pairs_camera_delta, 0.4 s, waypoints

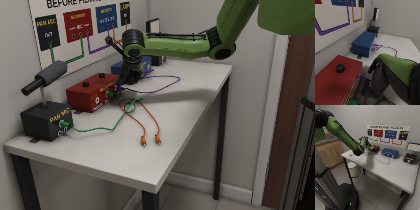R -130 -73 1071, -42 80 43, 38 -27 88, 13, tips 17 27 106, 18 67 108, 7 43 74, -10 40 66. Base. Camera 419, -2 -91 -41

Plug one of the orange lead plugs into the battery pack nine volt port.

position x=+47 y=-6 z=-39 rotation rx=+3.1 ry=-9.8 rz=-8.1 grip=+5 thumb thumb_x=+0 thumb_y=-3 thumb_z=+0 index index_x=-1 index_y=+4 index_z=+0 middle middle_x=+0 middle_y=+0 middle_z=+0 ring ring_x=+0 ring_y=+0 ring_z=-1 | base forward=+0 left=+0 turn_left=+0.0
